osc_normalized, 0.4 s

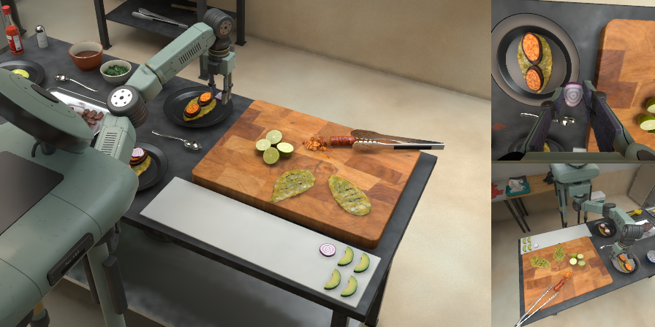R 867 19 114, -1 -1 -100, 5 -100 1, 32. Base. Camera -512 -810 1228, 67 36 -66, 48 -88 1

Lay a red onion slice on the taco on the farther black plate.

[0.049, 0.063, -0.019, -0.005, -0.008, -0.024, 0.48, 0.000, 0.000, 0.000]
